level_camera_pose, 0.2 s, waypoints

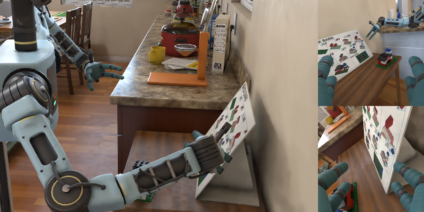R 150 495 987, 16 42 89, 80 48 -36, 69, tips 18 -43 131, 19 43 131, -19 42 131, -19 -42 131. L -196 440 1488, 55 7 -83, -82 21 -53, 112, tips 19 66 131, 19 -66 131, -19 -66 131, -19 66 131. Base. Camera 682, 1 35 94, 100 -3 0
R537624497516542589580548464069t500500500i500500500m500500500r500500500 L451610622555507417418521447112t500500500i500500500m500500500r500500500 B500500500

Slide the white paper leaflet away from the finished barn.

R537624497515542590580548464069 L451610622556507417418521447112
